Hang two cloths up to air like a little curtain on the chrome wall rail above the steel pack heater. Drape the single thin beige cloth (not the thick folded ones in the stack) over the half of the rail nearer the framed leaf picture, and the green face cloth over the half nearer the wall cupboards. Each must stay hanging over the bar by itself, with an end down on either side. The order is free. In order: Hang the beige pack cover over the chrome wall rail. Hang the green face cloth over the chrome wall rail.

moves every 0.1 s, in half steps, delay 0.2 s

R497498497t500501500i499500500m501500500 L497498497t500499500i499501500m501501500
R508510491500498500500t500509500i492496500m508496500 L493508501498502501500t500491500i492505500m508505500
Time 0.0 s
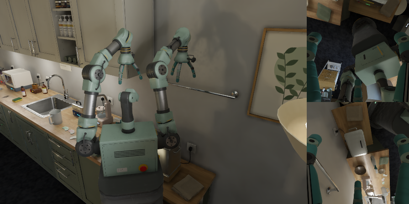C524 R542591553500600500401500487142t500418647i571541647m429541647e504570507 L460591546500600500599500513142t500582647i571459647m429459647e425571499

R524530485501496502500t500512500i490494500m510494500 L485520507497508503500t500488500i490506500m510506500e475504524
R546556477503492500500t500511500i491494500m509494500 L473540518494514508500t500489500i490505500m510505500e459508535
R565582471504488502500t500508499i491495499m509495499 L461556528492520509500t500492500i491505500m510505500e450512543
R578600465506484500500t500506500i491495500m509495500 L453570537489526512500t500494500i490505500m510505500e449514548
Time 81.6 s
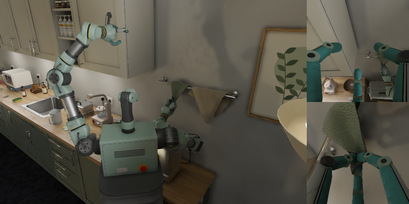C524 R537659614546456577537588529001t500491644i506502643m492505644e570708542 L453529560549513586585469457071t500543647i537478647m463478646e381576497

hold
hold
R497496497
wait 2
R497504497
R497510497t500518489m523486482
Rt500510494i486493489m515491489
Rt500494500i503503499m498501499
Rt500483503i516511503m485508503
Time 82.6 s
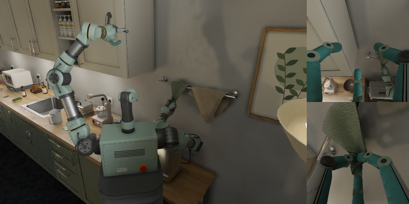C524 R537660614546456577537588528001t500491644i506502643m492505644e570709542 L453529560549513586585469457071t500543647i537478647m463478646e381576497

Rt500481503i518513503m483509503
Ri516511503m485508503
Rt500495500i507504501m494504501
Rm499501500
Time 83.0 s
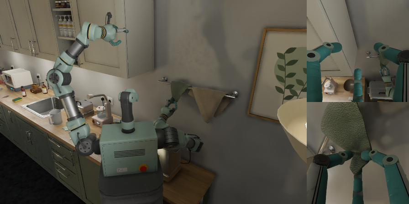C524 R537661614546456577537588528028t500476646i518510645m482511646e570709541 L453529560549513586585469457071t500543647i537478647m463478646e381576497

R498498494t500496500i503502500m496502500
R489506481t500488500i510506500m489506500
R479516463t500487500i512507500m488507500
R464530439
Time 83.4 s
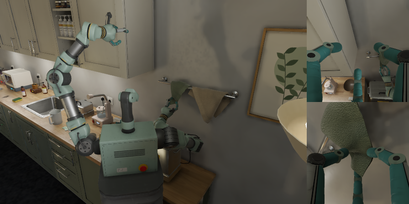C524 R537661614546456577537588528043t500470646i525515646m475515647e570709541 L453529560549513586585469457071t500543647i537478647m463478646e381576497

R451538421t500496500
R439536413
R432526416
R436514431e429558482
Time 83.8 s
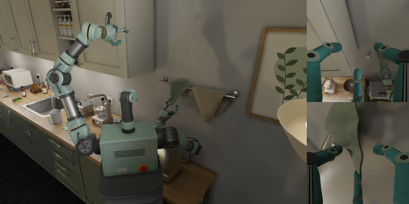C524 R533665608545456577537588528069t500458646i537521646m464521647e567715538 L453529561549513586585469457071t500543647i537478647m463478646e381576497

R445506447
R464500467
R482498481
hold
